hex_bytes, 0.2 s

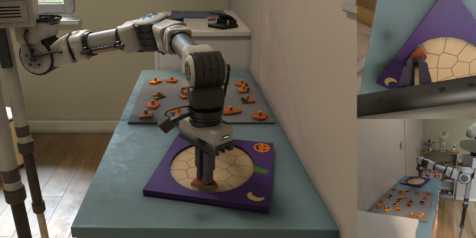R 49 403 668, 1 100 0, -61 1 79, 10. Base. Camera 1229, 0 38 92, 100 1 0

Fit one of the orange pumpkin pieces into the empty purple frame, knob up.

800803839800800800FFF800800800
